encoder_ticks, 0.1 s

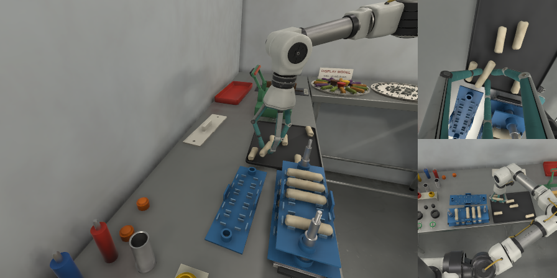R joints 117 63 -119 98 -85 76 43, 545 -325 40, 5 -1 -100, -98 18 -5, 22, tips 0 -20 199, 13 9 198, -14 9 198. Torso joints 260. Base. Camera 488 263 414, 35 -78 -52, -92 -40 -2
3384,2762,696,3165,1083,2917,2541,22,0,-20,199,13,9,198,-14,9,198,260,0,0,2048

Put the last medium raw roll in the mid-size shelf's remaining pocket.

3436,2753,716,3195,1116,2975,2583,7,0,-15,198,11,6,197,-11,6,198,260,0,0,2048
